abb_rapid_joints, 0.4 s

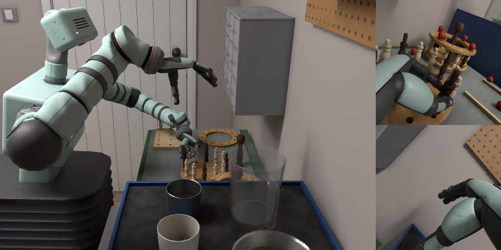R joints 91 92 -34 124 103 -87 77, 496 -235 444, 42 8 -90, 88 17 43, 81, tips 13 -10 103, 18 89 104, 3 90 105. L joints 38 60 -42 106 132 -35 16, 468 101 85, -35 -85 -41, -93 38 1, 4, tips 13 -27 104, 13 -50 105, 5 -37 53. Torso joints 179. Base. Camera 484 -1071 710, -1 92 -39, 100 1 0
T_ROB_R: MoveAbsJ [91.3,92.3,-33.5,123.7,103.3,-87.3,76.5], vmax, fine, tool0;
T_ROB_R: g_MoveTo 80.6;
T_ROB_R: Set_thumb [12.6,-10.4,103.3];
T_ROB_R: Set_index [17.8,89.0,104.3];
T_ROB_R: Set_middle [3.4,89.7,105.3];
T_ROB_L: MoveAbsJ [38.3,60.3,-42.4,105.6,132.1,-34.8,16.1], vmax, fine, tool0;
T_ROB_L: g_MoveTo 3.6;
T_ROB_L: Set_thumb [12.8,-27.4,104.0];
T_ROB_L: Set_index [13.1,-50.1,104.9];
T_ROB_L: Set_middle [5.4,-37.0,53.2];
Set_torso [179.4];
Set_base [0.0,0.0,0.0];

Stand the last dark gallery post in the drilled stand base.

T_ROB_R: Set_thumb [12.6,-10.3,103.3];
T_ROB_R: Set_middle [3.4,89.6,105.3];
T_ROB_L: MoveAbsJ [37.7,59.4,-42.3,104.7,132.0,-35.2,15.1], vmax, fine, tool0;
T_ROB_L: g_MoveTo 0.0;
T_ROB_L: Set_thumb [14.6,-40.4,99.5];
T_ROB_L: Set_index [15.0,-38.0,100.5];
T_ROB_L: Set_middle [5.3,-37.0,53.1];
Set_base [-0.1,0.0,0.0];
